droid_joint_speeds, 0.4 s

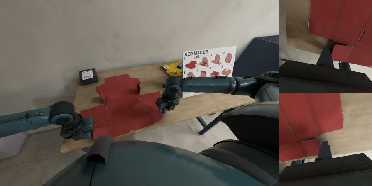R joints 66 67 -87 125 71 -80 61, 346 -264 24, 1 -1 -100, -2 -100 1, 0. L joints 83 47 -105 124 74 -76 80, 342 158 25, -1 0 -100, 0 -100 0, 0. Torso joints 370. Base. Head -19 46. Camera 105 -26 499, 66 -23 -72, -32 -95 0

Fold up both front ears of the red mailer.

[0.12, -0.12, -0.04, 0.05, 0.06, -0.09, 0.15, 0.99, 0.09, -0.15, 0.00, -0.01, 0.09, -0.03, 0.12, 1.00, -0.002, 0.000, 0.000, 0.000, 0.00, 0.00]
